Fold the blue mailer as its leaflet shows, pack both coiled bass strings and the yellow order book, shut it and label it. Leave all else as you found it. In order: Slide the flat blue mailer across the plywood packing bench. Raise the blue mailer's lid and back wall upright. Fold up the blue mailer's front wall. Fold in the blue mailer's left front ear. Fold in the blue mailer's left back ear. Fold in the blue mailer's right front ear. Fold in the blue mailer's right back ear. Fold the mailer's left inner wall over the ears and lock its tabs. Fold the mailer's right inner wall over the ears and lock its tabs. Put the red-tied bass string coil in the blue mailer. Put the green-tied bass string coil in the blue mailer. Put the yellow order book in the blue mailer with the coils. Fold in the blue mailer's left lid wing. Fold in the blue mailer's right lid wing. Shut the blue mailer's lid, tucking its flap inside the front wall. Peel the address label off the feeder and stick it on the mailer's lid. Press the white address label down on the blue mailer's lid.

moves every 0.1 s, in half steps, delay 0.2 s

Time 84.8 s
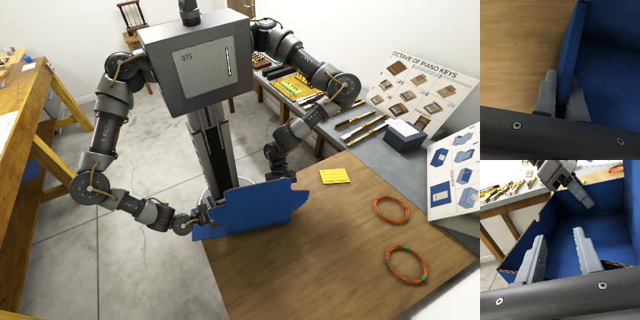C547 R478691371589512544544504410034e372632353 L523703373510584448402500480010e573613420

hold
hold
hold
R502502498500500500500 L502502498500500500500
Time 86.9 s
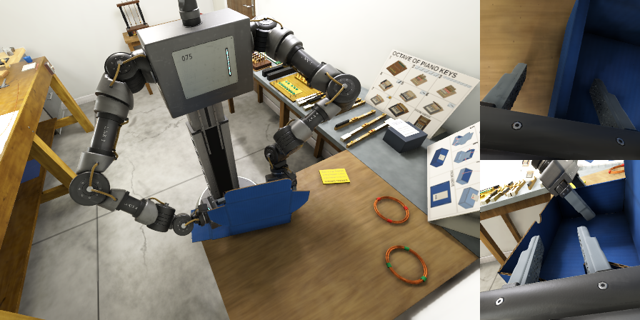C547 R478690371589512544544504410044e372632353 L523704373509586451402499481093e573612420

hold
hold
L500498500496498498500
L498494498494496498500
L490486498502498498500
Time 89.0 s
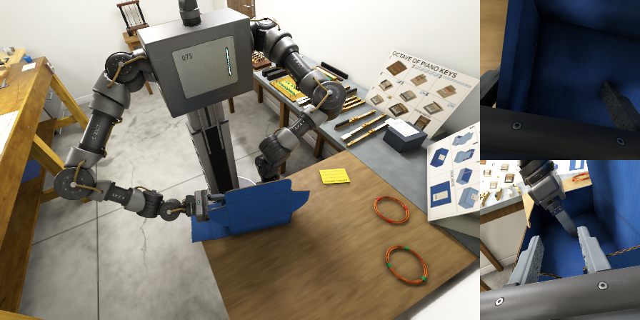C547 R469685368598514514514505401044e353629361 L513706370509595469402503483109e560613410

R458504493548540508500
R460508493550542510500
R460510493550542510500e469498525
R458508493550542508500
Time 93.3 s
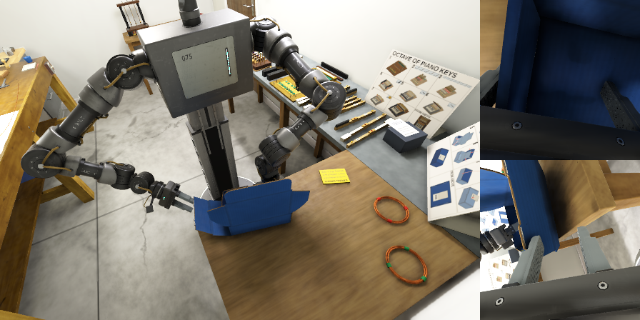C547 R437691371584550479447584491044e329619374 L513706370509595469402503483109e560613410

R498506486502496506500
R469540463494508500500e500504504
R460558439488518494500
R475550413486522494500
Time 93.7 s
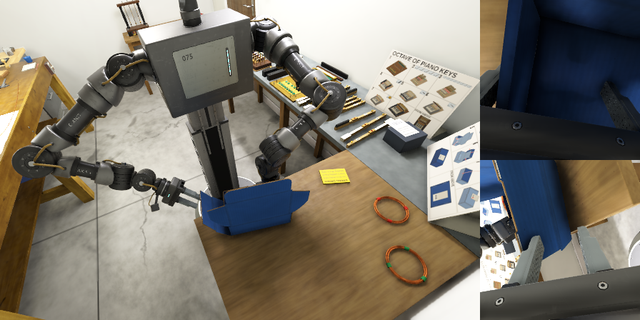C547 R439691369582555483443582490044e331616372 L513706370508595469402503483109e560613410

R498528398486524496500
R525500401486520500500
R541478421488516502500
R556458458494510508500
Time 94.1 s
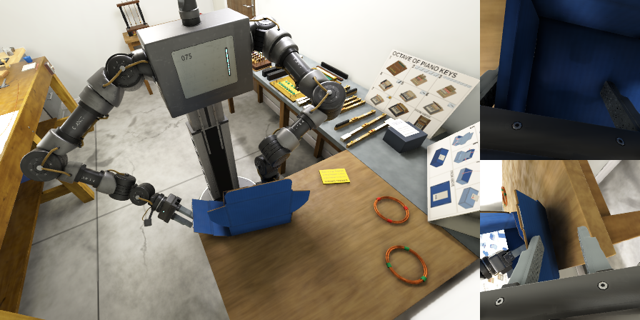C547 R437697351580549465445583490044e334621371 L513706370509595469402503483109e560613410

R570448490496506512500
R582452507495502520500e550506458
R586462513497500524500
R580476511497500524500
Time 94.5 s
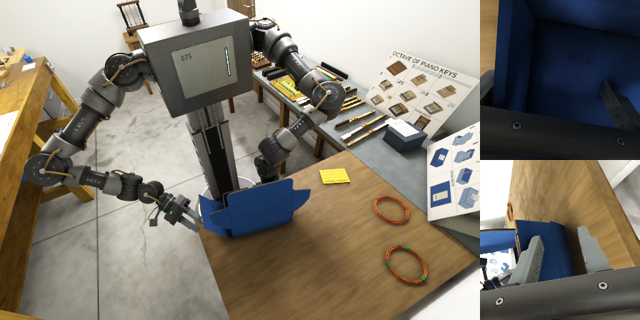C547 R450687347574553459438578488044e341623365 L513706370509595469402503482109e559613410

R574488513497500524500
R571500517497498528500
R565514516495496536500
R542522507495498538500e627464430
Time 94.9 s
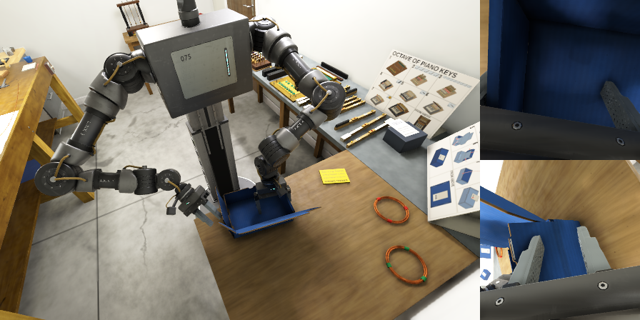C547 R464684349563565458425565487044e357625355 L513706369509595469402504482109e560613410

R524526503495500536500e642446431
R514528498495500534500e656444445
R512532498495500538500e675454462
R510540496495500542500e691456485
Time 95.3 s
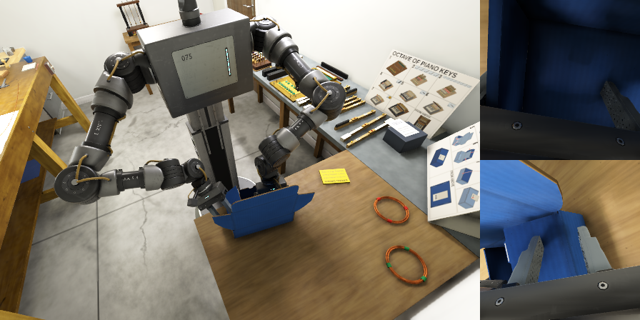C547 R471688351546576455412544484044e386616343 L513706369509595469402503482109e559613410

R506546496492500546500e694460507
R500548494492502548500e677464524
R494544494492504544500e643476533
R486538494495504532500e587490527
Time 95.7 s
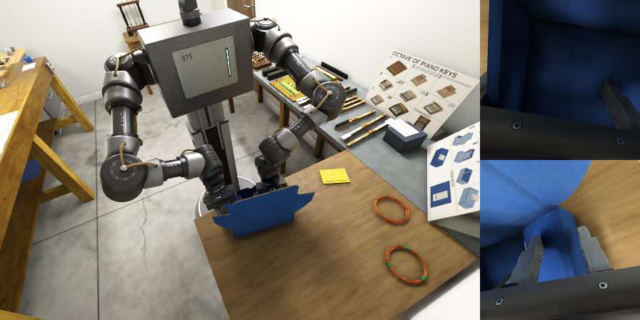C547 R473695351524583450403516481044e422608342 L513706370508595469402503482109e559613410

R480532493497502520500e543498516
R478524493e514496502
R482518493e502498500
R486512496e496500498
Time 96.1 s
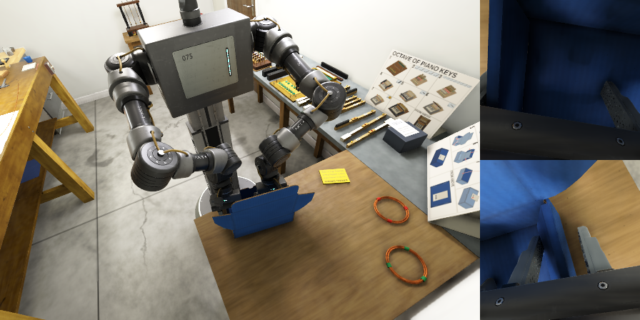C547 R471701350511584447402501482045e434606346 L513706370508595469402503482109e559613410

Re498504500
hold
hold
R492508496502498504460
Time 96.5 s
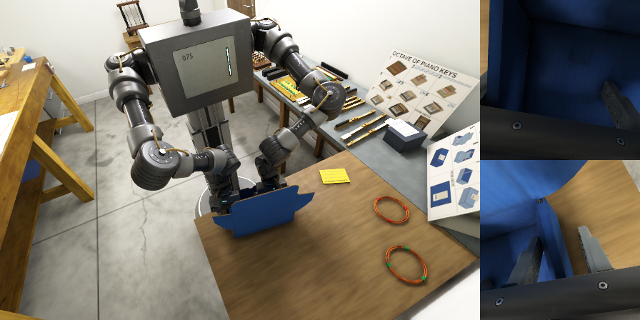C547 R470701350511584447402502482045e434606346 L513706370508595469402503482110e559613410

R494506496502496504460
R498504498502494504460
R498502496500492506471
R498500496500492504500
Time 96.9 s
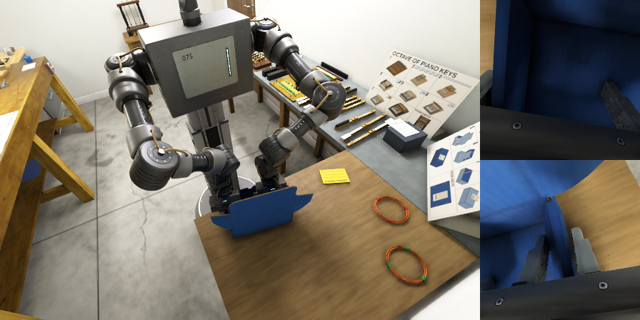C547 R471701351513584448402502479023e433605346 L513706370508595469402502482110e559613410

R502502498502494504500
hold
hold
hold
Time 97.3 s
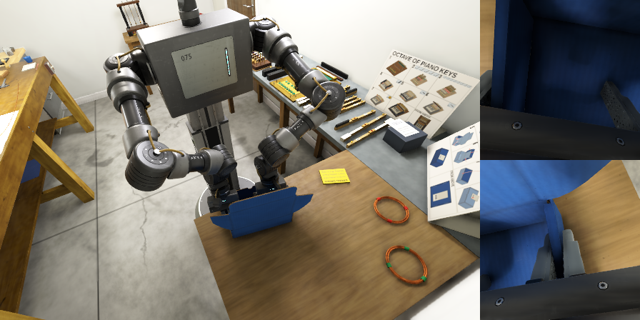C547 R470700350513584448403500475009e433605345 L513706370509595469402503482109e559613410

R510510500502498500497
R510516500
R510524500
R510528500502500498508
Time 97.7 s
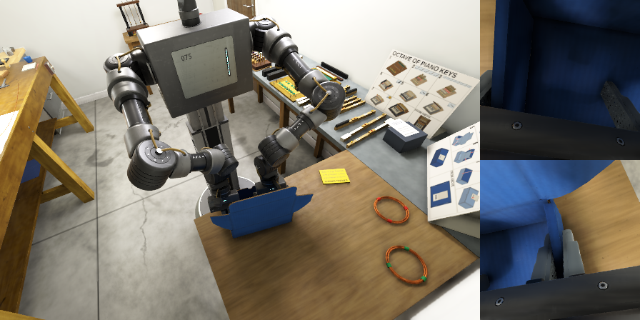C547 R470700350512584448403499475009e433605346 L513706370509595469402503482109e559613410

R510532500502498498508
R510524498
hold
R510518496
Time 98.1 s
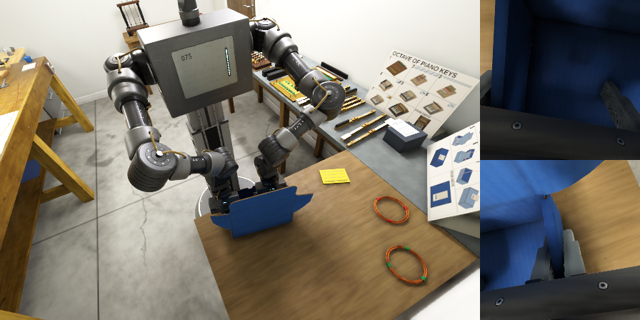C547 R470703351512586450403499475010e432607346 L513706370509595469402503482109e559613410

hold
R510516496
L508518502
R508514496 L508504502
R508512494 L508482502504500492500
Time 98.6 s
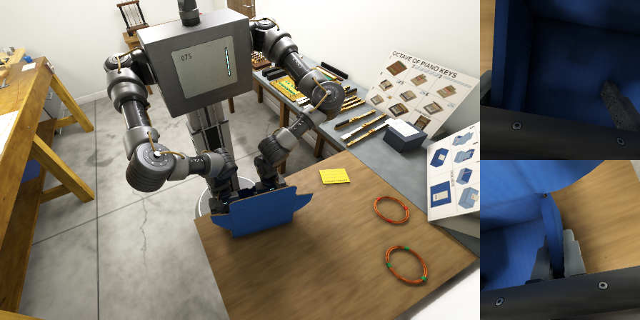C547 R470704351512586450403499475010e432607345 L513706370509595469402503482110e559613410

R504508494494502498500 L508444498502496494500
R500502492 L504404496500494496500e491414470
R496500492 L506388500500494496500e493380466
R498500492 L518390509502494498500e507384482
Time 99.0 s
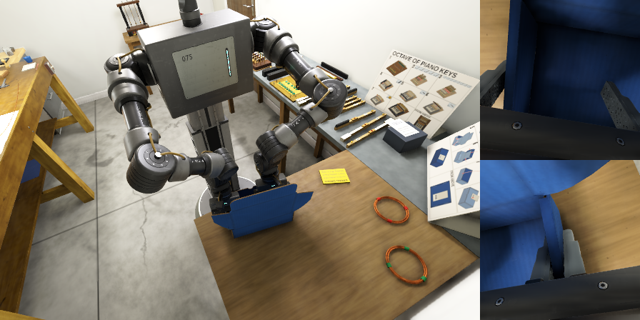C547 R471703350512586451403500475010e432606345 L514696370512595470402506480110e559605407

R504502486496490498500 L547424530502494498500e544428514
R515502481498478500500 L578462549e577462541
R521502477498474500500e457494482 L596494561e592490559
R521502479498474498500e449504484 L602508564e595498573
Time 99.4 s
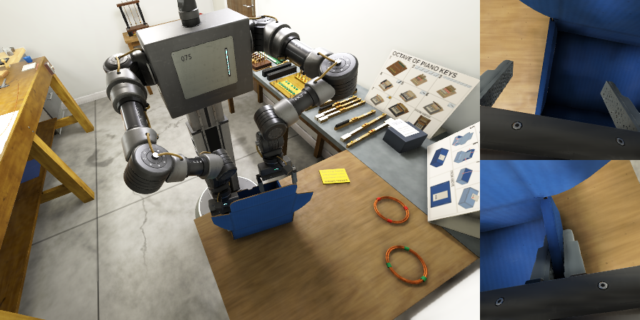C547 R471703348516585450405500469010e429605344 L522680376514595471403507477110e566588408

R513502484498482498500e462506491 L600514562
L600516556500498502500
L607522542500494502500
L613526526500492502500
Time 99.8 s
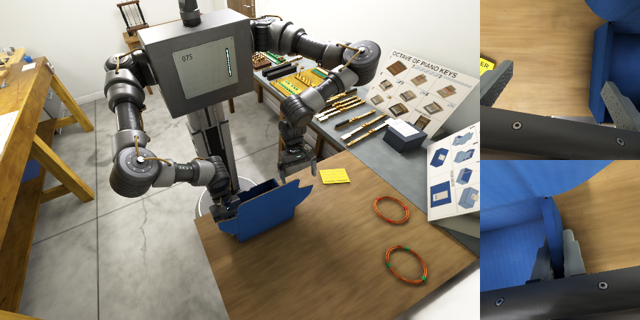C547 R474703345522586453409500458010e422605342 L543682388514595471403507476110e586589425

L616532508500490504500
L610532496500488504500
L610532490500486504500e532508565
L610532488500486504500e522506551
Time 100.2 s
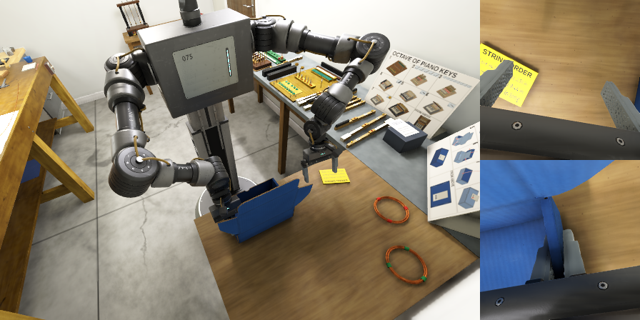C547 R474703345522586453410500457010e422605342 L567688391513595472405504469110e599592445

L608532488500486504500e517508541
L604532490498488504500
L580524493498490504500
L552516494
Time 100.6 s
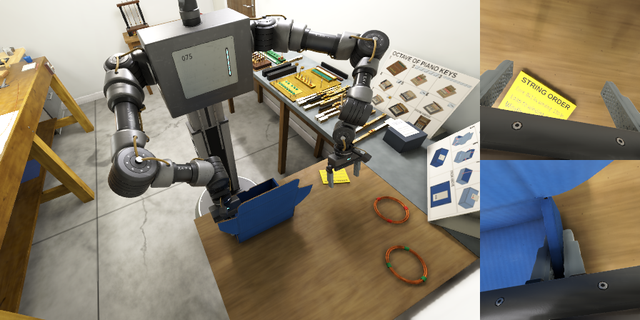C547 R474703345522586453410500457010e422605342 L589694388513596474408501460110e602594454

L524506497500496500500
L508502498500498500500
hold
L498500500
